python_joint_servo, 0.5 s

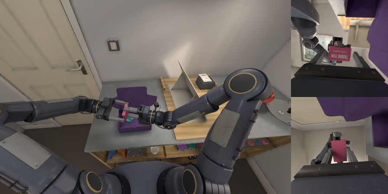R joints 9 37 23 133 116 52 -93, 383 67 237, 31 95 -4, 0 -4 -100, 44. L joints 35 33 29 110 43 72 50, 386 82 238, -17 -97 -17, 98 -18 0, 92. Torso joints 544. Base. Head -4 48. Camera 51 -5 716, 67 -5 -74, -8 -100 0
right.servo_j([0.152, 0.649, 0.399, 2.330, 2.023, 0.901, -1.618])
right.gripper.move(0.044)
left.servo_j([0.613, 0.579, 0.499, 1.912, 0.749, 1.255, 0.865])
left.gripper.move(0.092)
torso.move(0.544)
base.move(0.000, 0.000, 0.000)
head.move(-0.077, 0.836)

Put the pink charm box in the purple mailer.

right.gripper.move(0.039)
left.servo_j([0.613, 0.579, 0.499, 1.911, 0.749, 1.256, 0.866])
left.gripper.move(0.063)
